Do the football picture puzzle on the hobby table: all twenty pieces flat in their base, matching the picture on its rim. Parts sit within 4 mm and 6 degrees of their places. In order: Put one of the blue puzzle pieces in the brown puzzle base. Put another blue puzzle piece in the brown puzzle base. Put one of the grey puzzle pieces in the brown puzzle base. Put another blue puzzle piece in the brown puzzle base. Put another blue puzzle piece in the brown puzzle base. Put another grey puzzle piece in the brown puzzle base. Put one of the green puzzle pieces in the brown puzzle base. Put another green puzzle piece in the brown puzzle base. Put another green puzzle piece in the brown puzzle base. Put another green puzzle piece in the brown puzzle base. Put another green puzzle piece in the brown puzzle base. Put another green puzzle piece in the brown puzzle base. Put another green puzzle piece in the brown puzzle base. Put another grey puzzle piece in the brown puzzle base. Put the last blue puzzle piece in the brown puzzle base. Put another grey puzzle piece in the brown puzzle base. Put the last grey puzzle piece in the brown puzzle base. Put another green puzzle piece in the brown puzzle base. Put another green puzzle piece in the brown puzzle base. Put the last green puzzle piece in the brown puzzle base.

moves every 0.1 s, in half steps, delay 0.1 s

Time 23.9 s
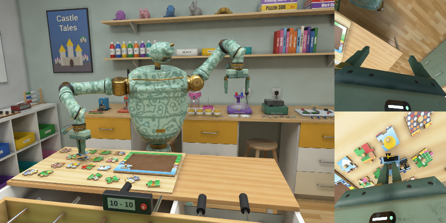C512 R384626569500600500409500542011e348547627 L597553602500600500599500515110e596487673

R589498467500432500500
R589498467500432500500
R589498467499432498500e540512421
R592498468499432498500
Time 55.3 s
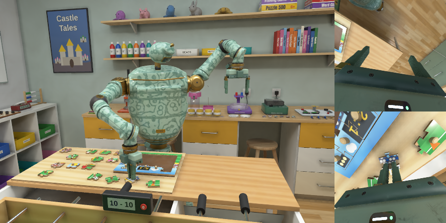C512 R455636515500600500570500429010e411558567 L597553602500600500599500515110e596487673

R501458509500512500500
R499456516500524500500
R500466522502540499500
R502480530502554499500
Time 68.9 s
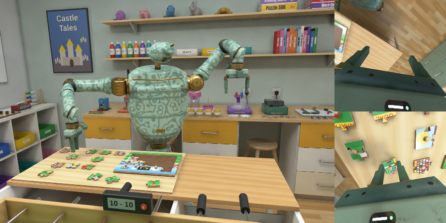C512 R365628586501600500485500401034e347543649 L597553602500600500599500515110e596487673

R476514504
R490510502
R497504502
hold
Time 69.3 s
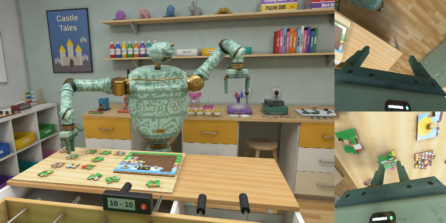C512 R360631587501600500485500401034e347542650 L597553602500600500599500515110e596487673

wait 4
R502500499
hold
hold
hold
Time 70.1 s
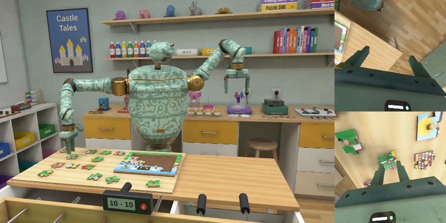C512 R361631587500600500485500401034e347542650 L597553602500600500599500515110e596487673

R503514505
R506528508
R505526507
R502520503
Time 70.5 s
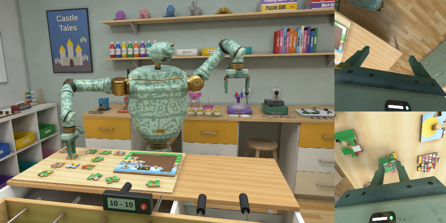C512 R361635588500600500485500401034e347543648 L597553602500600500599500515110e596487673

hold
R498502501
hold
R500500500
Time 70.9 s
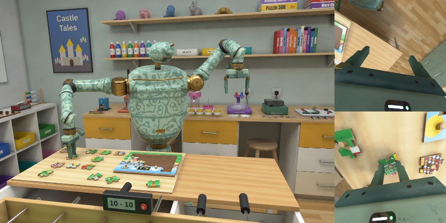C512 R361637588500600500485500401034e347543647 L597553602500600500599500515110e596487673

R500500500500500500466
hold
hold
hold
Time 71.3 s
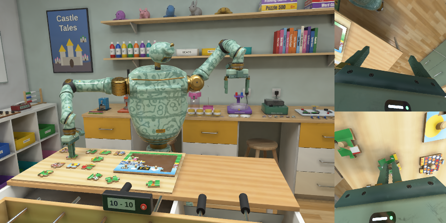C512 R361637588500600500485500401011e347543647 L597553602500600500599500515110e596487673

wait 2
R500484500
R504470499e501502516
R520460498500502500500
R541456493500504500500
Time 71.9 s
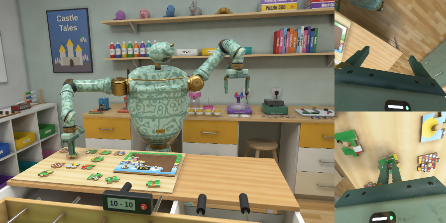C512 R362632588500600500485500401011e347543649 L597553602500600500599500515110e596487673

R571466487501504502500
R598482483500506500500
R614494479500508500500
R622498476502508499500
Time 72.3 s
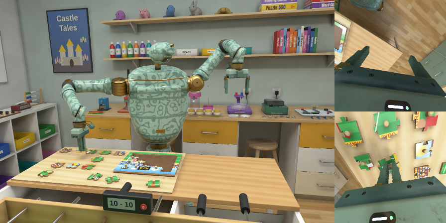C512 R380626584499600500481500402011e347543644 L597553602500600500599500515110e596487673

R625500476500508497500
R626500478499508498500
R626498478500508500500e539526378
R625498476502510499500e556520373
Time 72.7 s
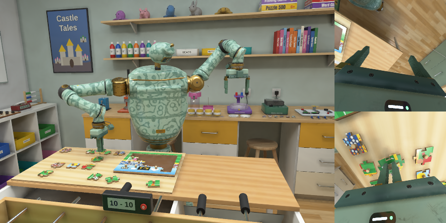C512 R408626579499600500475500403011e350549621 L597553602500600500599500515110e596487673

R627498475500510497500e571520378
R627500475499508498500
R625500476499508498500
R623500478499508498500
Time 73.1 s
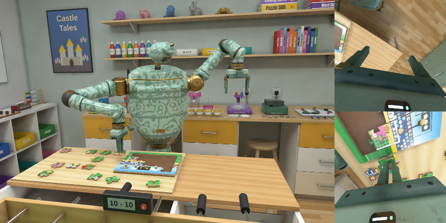C512 R436626573499600500468500405011e365554593 L597553602500600500599500515110e596487673

R610500479499506498500
R589502484500506497500
R561508489
R537512494499502498500
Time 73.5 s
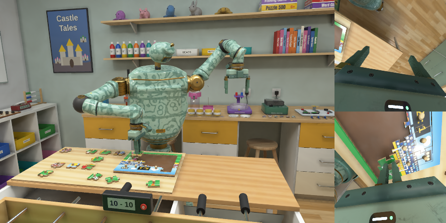C512 R458627569500600500463500407011e386559577 L597553602500600500599500515110e596487673

R519510496500502500500
R506506498
R500502500
R500500500
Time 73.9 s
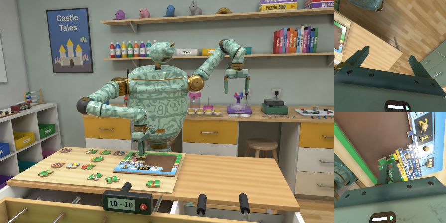C512 R462629568500600500462500407011e391561575 L597553602500600500599500515110e596487673

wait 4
R498498501
hold
R498500501
R498500501
hold
hold
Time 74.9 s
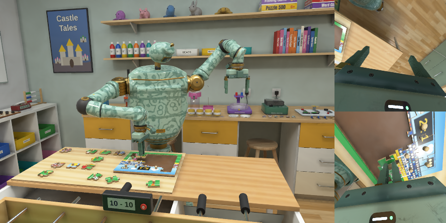C512 R462629568500600500462500407011e391561575 L597553602500600500599500515110e596487673

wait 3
R501508502
R501518502
R501522502
R500522500
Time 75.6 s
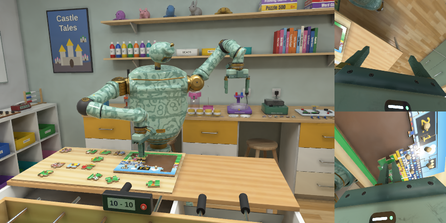C512 R462632568500600500462500407011e391563575 L597553602500600500599500515110e596487673

R500520500
R500516500
hold
hold
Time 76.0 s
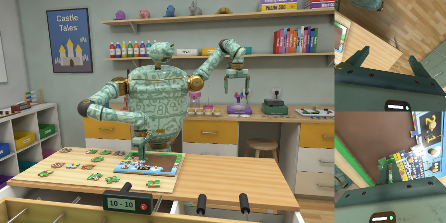C512 R462636568500600500462500407011e392565575 L597553602500600500599500515110e596487673

R498502501
hold
R498502501500500500523
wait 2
R500500500
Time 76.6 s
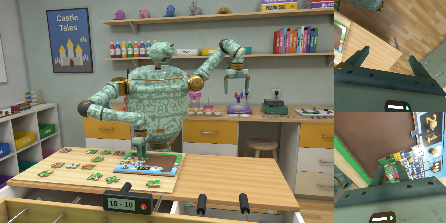C512 R462636568500600500462500407034e392565575 L597553602500600500599500515110e596487673

R500498500
R500484500
R499470498
R490466482
R479468463
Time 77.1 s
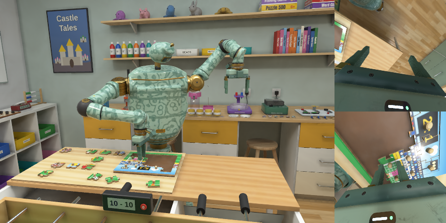C512 R462633567500600500462500407034e391563575 L597553602500600500599500515110e596487673

R464478437
R452488417
R444494402
R440496393
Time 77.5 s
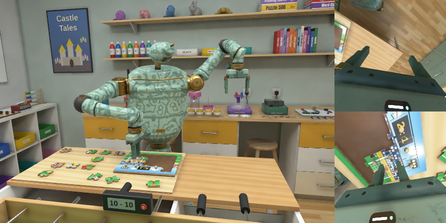C512 R454628554500600500462500407034e387558576 L597553602500600500599500515110e596487673

R437498388
R439500391
R446502406497500500500
R456504423
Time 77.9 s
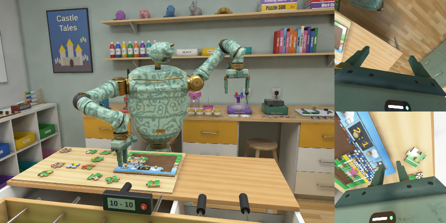C512 R439628528500600501462501407034e388556575 L597553602500600500599500515110e596487673

R469508446
R482512467
R493512483
R497508492
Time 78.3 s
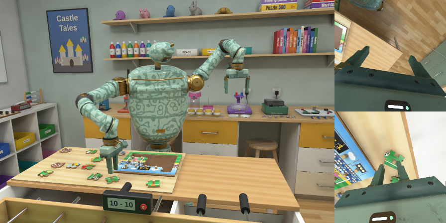C512 R433629517500600500462500407034e391557574 L597553602500600500599500515110e596487673

hold
hold
hold
hold
R494514499
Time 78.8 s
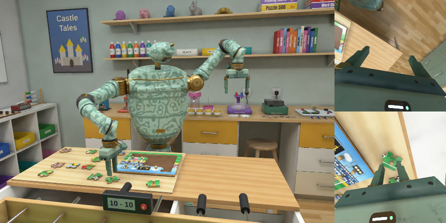C512 R432630516500600500462500407034e392557573 L597553602500600500599500515110e596487673

R491528497
R494528499
R498520501
R501510502
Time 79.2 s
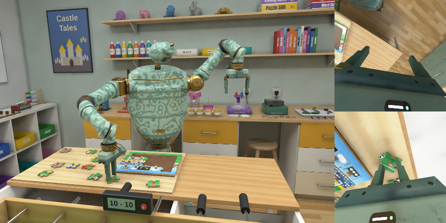C512 R431635516500600500462500407034e393560574 L597553602500600500599500515110e596487673

hold
hold
hold
R500498500500500500466
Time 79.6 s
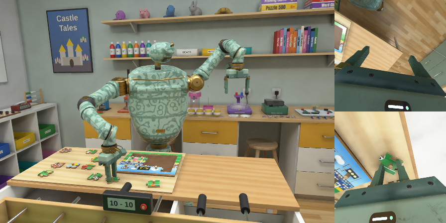C512 R431637516500600500462500407034e393561574 L597553602500600500599500515110e596487673

hold
hold
hold
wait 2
R498486501
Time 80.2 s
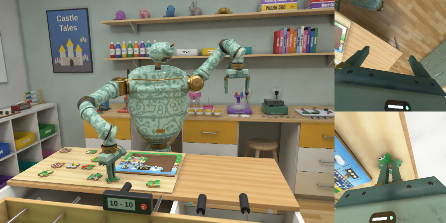C512 R431636516500600500462500407011e393560574 L597553602500600500599500515110e596487673

R501470504
R508458519500504500500
R519454538500512500500
R530466564502520499500
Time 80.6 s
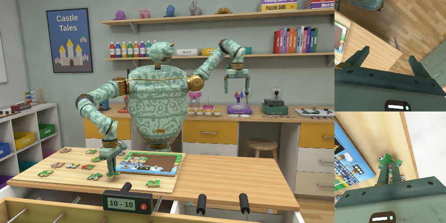C512 R433630519500600499460499408011e391557574 L597553602500600500599500515110e596487673

R542482588502524499500
R549492602503528500500
R555498610503532500500
R557500614502532499500
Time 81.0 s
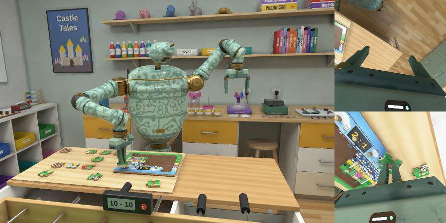C512 R444626541500600500440500420011e384557578 L597553602500600500599500515110e596487673

R556500615502532499500
R557502616503534500500
R557500614503532500500
R550502599500528500500
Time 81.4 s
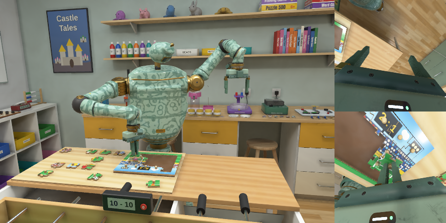C512 R455626563500600500424500435011e385560578 L597553602500600500599500515110e596487673

R542504581500524500500
R528508558502516499500
R517512535502510499500
R510512518
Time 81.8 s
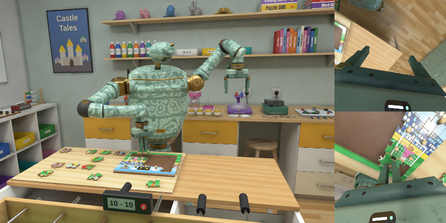C512 R463627579500600500415500447011e391566576 L597553602500600500599500515110e596487673

R504508509
R500502503500500500500
R500500500
R500500500
hold
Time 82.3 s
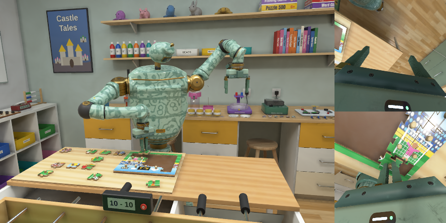C512 R464629580500600500414500449011e392567576 L597553602500600500599500515110e596487673

hold
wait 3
R501508502
R501518502
R500522500
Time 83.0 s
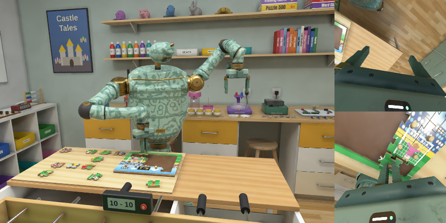C512 R464630581500600500414500449011e393568576 L597553602500600500599500515110e596487673

R500522500
R500518500
R500514500
hold
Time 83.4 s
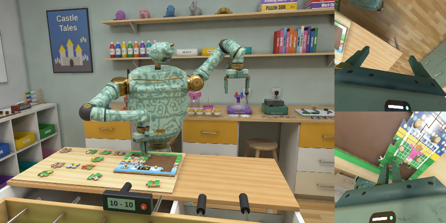C512 R464635580500600500414500449011e393570577 L597553602500600500599500515110e596487673

R500502503
hold
hold
R498502501500500500523
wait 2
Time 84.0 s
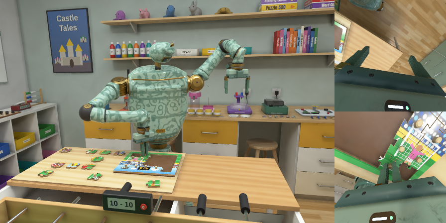C512 R464635580500600500414500449015e393571577 L597553602500600500599500515110e596487673

hold
R501490502
R501476502
R493468493500496500500
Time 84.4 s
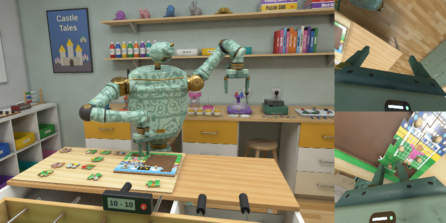C512 R464635581500600500414500449034e393571577 L597553602500600500599500515110e596487673

R481468479500490500500
R465474464500480500500
R447484444500470500500
R433492432500464500500
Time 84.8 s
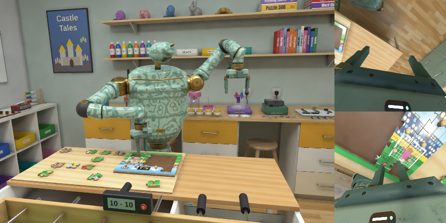C512 R460629576500600500419500442034e388565577 L597553602500600500599500515110e596487673

R426496422500460500500
R423498417500456500500
R423500417498456501500
R421500418498456501500
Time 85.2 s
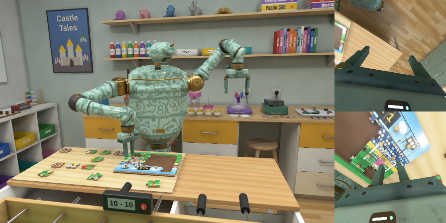C512 R444628559500600501440501420034e377558582 L597553602500600500599500515110e596487673

R421498418498454501500
R423498417498454501500
R423500417500456500500
R427500424497460500500
